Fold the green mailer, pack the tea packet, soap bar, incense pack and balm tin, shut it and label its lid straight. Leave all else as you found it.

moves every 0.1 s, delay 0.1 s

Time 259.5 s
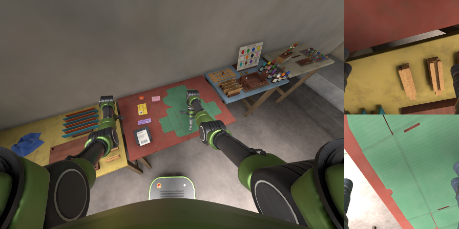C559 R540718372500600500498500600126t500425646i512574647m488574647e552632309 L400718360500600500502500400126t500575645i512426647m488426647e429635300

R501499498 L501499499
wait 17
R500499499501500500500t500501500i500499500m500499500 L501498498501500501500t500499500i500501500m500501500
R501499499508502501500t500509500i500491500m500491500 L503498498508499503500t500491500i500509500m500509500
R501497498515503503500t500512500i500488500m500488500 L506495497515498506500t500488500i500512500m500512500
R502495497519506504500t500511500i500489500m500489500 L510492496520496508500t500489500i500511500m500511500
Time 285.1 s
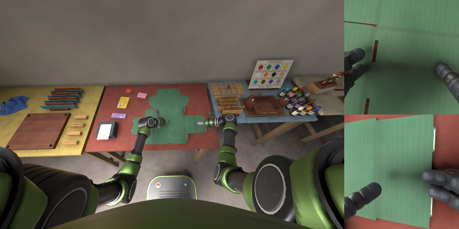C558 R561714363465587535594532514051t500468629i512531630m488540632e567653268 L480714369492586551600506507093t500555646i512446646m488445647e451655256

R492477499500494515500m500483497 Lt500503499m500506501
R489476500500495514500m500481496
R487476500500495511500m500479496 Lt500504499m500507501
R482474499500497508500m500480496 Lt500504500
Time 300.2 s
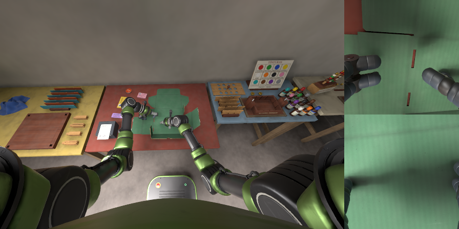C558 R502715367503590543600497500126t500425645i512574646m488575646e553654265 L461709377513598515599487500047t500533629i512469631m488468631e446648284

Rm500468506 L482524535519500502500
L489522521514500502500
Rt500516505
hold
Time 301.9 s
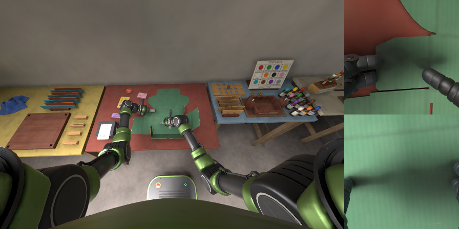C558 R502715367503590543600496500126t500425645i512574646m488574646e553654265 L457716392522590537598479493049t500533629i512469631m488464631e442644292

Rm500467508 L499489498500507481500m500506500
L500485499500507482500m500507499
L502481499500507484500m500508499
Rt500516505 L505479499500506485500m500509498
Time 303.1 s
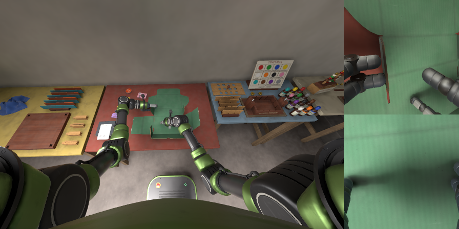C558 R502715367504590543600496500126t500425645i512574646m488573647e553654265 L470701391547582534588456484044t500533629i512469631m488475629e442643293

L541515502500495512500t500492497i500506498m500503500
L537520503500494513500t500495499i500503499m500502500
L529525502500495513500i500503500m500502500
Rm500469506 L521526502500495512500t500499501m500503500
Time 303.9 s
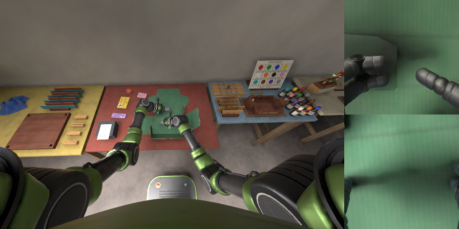C558 R502715367504590543600496500126t500424645i512574646m488573647e553654265 L487713392521590537598480493030t500525628i512476630m488479629e452645290

L501503501t500501501i500500501m500496501
Lt500502502
L496495502499500500500m500494502
Rt500517505m500471506 L489486503497500501500
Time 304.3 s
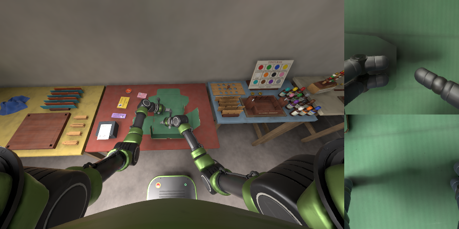C558 R502715367504590543600496500126t500425646i512574646m488573647e553654265 L487714392520591537598481494031t500524629i512477630m488477630e453645290

L480480505494499503500t500495500i500505500m500504501
L470480507492499504500t500495500m500505500
Rm500471506 L465486508491499504500t500495500
Rt500516505 L463493507492499504500t500495500i500505500m500505499
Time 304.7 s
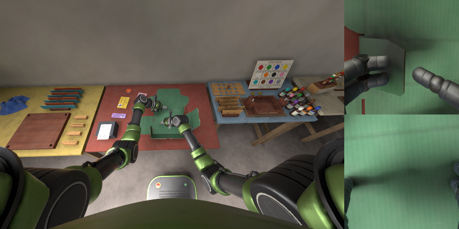C558 R502715367503590543600496500126t500425646i512574646m488573647e553654265 L480708394517594531599484496024t500521629i512480630m488479631e452644292

L467502505493499503500t500495500i500505500m500505500
Rm500471506 L474509503t500495500i500505500m500505500
L483511501t500495500i500505500m500505500
L491508500t500495500i500505500m500505500
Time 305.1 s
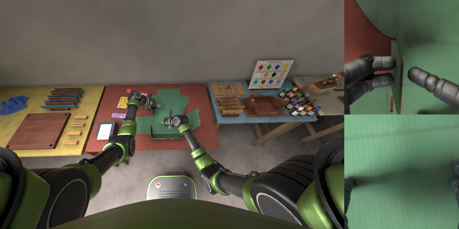C558 R502715367503590543600496500126t500425646i512574646m488574647e553654265 L469709395514596524599486498013t500515629i512485630m488484631e448641297

Lt500495500i500505500m500505500
Lt500495500i500505500m500505500
Rt500515505 Lt500495500i500505500m500505500
Lt500495500i500505500m500505500
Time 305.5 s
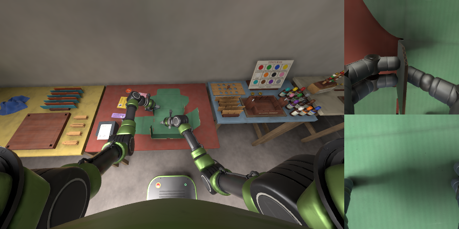C558 R502715367503590543600496500126t500425646i512574646m488574647e553654265 L468710395514596524599486498001t500509630i512491631m488490631e447641298

Lt500501500i500500499m500505500
Lt500497498i500502498m500502499
Rm500472506 Lt500493494i500506496m500504496
Lt500488491i500509495m500507494
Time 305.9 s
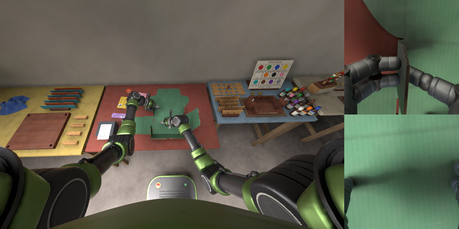C558 R502715367503590543600496500126t500425646i512574646m488574647e553654265 L468710395514596524599486498000t500508629i512492630m488492631e447641298

Lt500488491i500509495m500508494
Lt500489492m500508495
Lt500489493
hold
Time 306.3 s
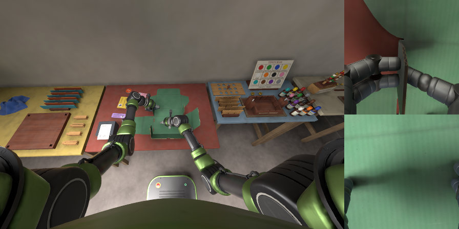C558 R502715367503590543600496500126t500425646i512574646m488574647e553654265 L468710395513596524599487498000t500507629i512492630m488492630e447641298

L501499499
Rt500514505 L502497496500500500500
L502495492
Rm500472507 L502492488
L501492487502500500500
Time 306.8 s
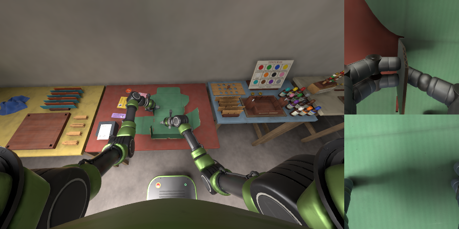C558 R502715367503590543600496500126t500425646i512574646m488573647e553654265 L468709393513596525599487499000t500507629i512492630m488492631e448642296

L501494488506500500500
L501496490509500500500
L501496491511500500500
Rm500473506 L501497491511500500500
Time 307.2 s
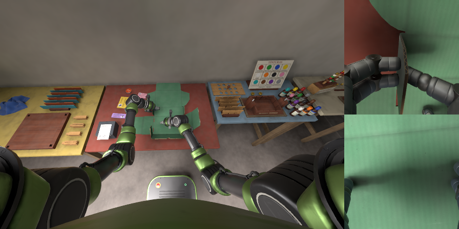C558 R502715366503590543600496500126t500425646i512574646m488574647e554654265 L468707390513594532599487498000t500507629i512492630m488492631e448646288

L501497491512500500500
L501498491512500500500
L502498491512500500500
Rt500513504 L502498491512501500500
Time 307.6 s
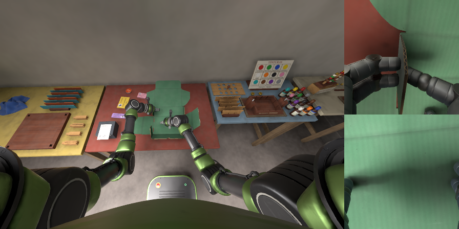C558 R502715367503590543600496500126t500425646i512574646m488573647e553654265 L468706388512588545599488496000t500507629i512492630m488492631e448650279

L501498491512501500500
L501499491512500500500i500509496m500509494
L501499491512500500500
Rt500513505 L501499491512500500500
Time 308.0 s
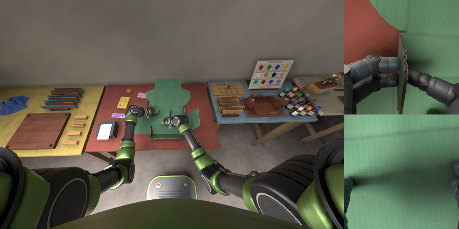C558 R502715367503590543600496500126t500425645i512574646m488573647e553654265 L468706387512581558599489495000t500507629i512492630m488492631e449652271

Rm500474506 L501499491512500500500
L501500491512500500500
L501500491512500500500
L501501488510501500500
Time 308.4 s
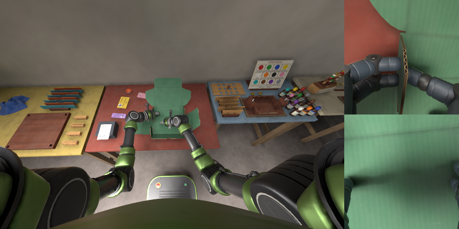C558 R502715367503590543600496500126t500425646i512574646m488573647e553654265 L468705385512572569599490493000t500507629i512492630m488492631e449654264

L501502484
L502505481
Rm500475506 L502508479
L502510478
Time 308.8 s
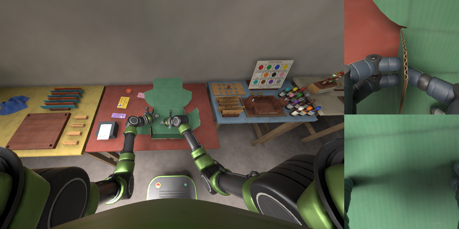C558 R502715367503590543600496500126t500425646i512574646m488573647e553654265 L468706381512566574599491492000t500507629i512492630m488492631e450655257

L501513479
L501514481
Rt500512504 L501514485
L501512489
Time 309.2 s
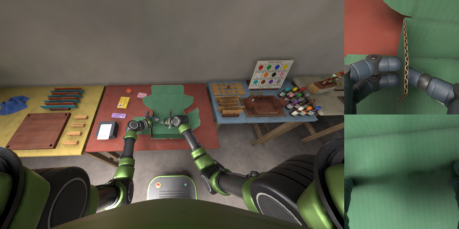C558 R502715367503590543600496500126t500425646i512574646m488573647e553654265 L468709375512566574599491492000t500507629i512492630m488491631e450655252

hold
Rm500476506 L501506495m500510493
hold
hold
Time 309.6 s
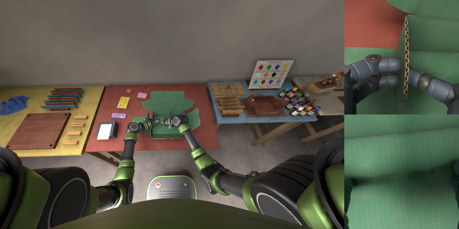C558 R502715367503590543600496500126t500425646i512574646m488573647e553654265 L468711373512566574599491492000t500507629i512492630m488491631e450656250

hold
R503503498
R503489499
R502470500
R502456498t500505499i500495500m500492500 Li500508497
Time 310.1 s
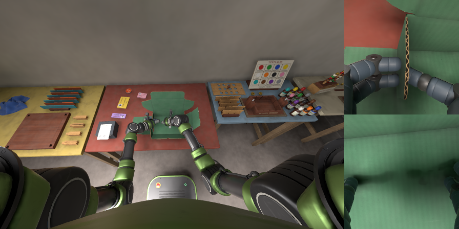C558 R503713366504591542600496500116t500434649i512574646m488559651e554654264 L468711372512566574599491492000t500507629i512492630m488492631e450655249

R506455487500503501500t500504496i500487500m500503495
R510465474500505501500
R510478464499507501500t500505498i500488500m500501496
R507486459499508501500t500510499i500488500m500494498
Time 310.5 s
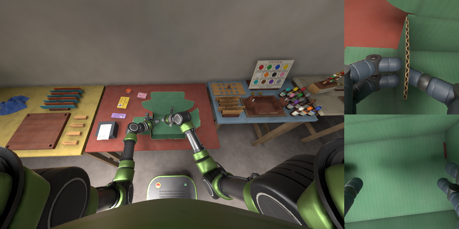C558 R505699361505591542600497497103t500439646i512562647m488556648e555655260 L468711372512566574599491492000t500507629i512492630m488491631e450655248

R504491457499508501500t500511500i500488500m500491499
R503493455499508501500t500511500i500488500m500489499
R502494455499508501500t500511496i500488496m500490496
R502495454499508501500t500505500i500495500m500495499
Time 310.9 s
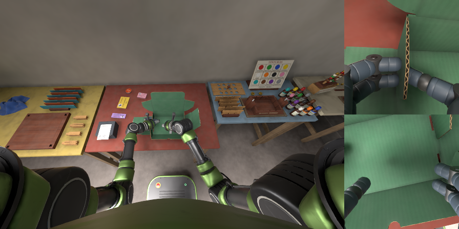C558 R506696346507591540599498487079t500451646i512548647m488546646e561656248 L468711372512567574599491492000t500507629i512492630m488491631e450655248

R501497455499508501500t500505497i500495497m500497497
R501501455499508501500t500507501i500493499m500494499
R500509458499508501500t500502497i500497497m500499498
R500518462499508501500t500505499i500496500m500496500
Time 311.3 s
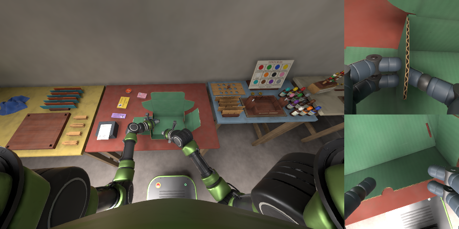C558 R507695331510592538597499478063t500459644i512540644m488540643e568655238 L468711372512567574599491492000t500507629i512492630m488491630e450655249

R499528467499508501500t500498499i500502500m500502500
R499532476499507502500t500498499i500502500
R499525500499505501500i500502499
R499512525 Li500507498m500511492
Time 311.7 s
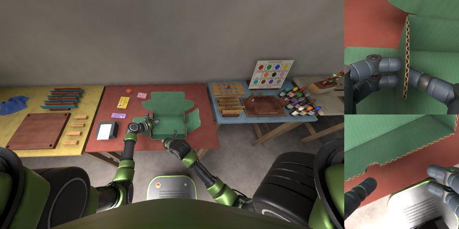C558 R507704321512592536595500469064t500459642i512540643m488540643e575653233 L468711372512567574599491492000t500507629i512492630m488491631e450655249

R499502540
R499497542
R500497535
R500498527 L500503499501500499500
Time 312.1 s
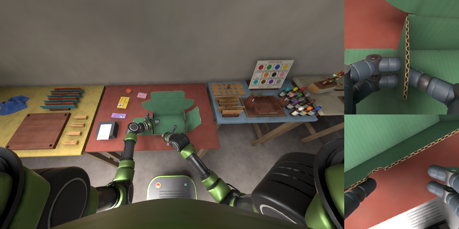C558 R506706333512593536595500468065t500459641i512541643m488541643e569654238 L468711372512567574599491492000t500507629i512492630m488491630e450655249

R500499516 L500502498508500499500
L500502498515500500500
Rt500498500 L500502498521500500500
R501499497 L500502498522500500500
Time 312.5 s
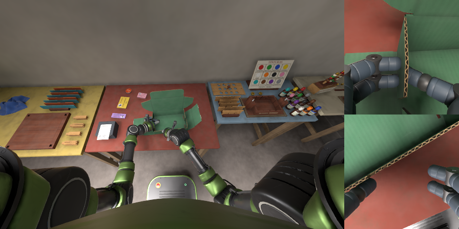C558 R506705338512593536595500468065t500459641i512541643m488541643e565655242 L468711372512558580599492491000t500507629i512492631m488491629e450656247

R510496481 L500502498516500500500
R521492467t500502497i500498497m500498496
R536485473500498501500t500505500i500497500m500497500 Lm500510495
R546478491502496503500t500512498i500492499m500492499 Li500508495
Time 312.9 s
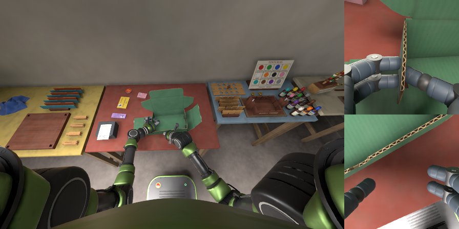C558 R511704332512593536595500468064t500459640i512539641m488539642e568655237 L469710373512546588599493490000t500507629i512492632m488492629e450656245

R553474507504492507500t500503500i500498500m500499500 L500504497
R555473513505488509500t500507498i500495498m500495498
R555472515507485511500t500510497i500492498m500492498
R554472517508483512500t500495500i500504500m500504500
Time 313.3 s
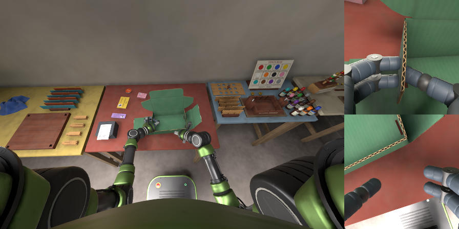C558 R528695334501592540597509478051t500466639i512534641m488535641e568652226 L468710373512547588599494490000t500507629i512492632m488492629e450656245

R554474519509483513500t500492499i500505499m500505499
R555476522509483513500
R556478524509483512500
R556481526508483512500
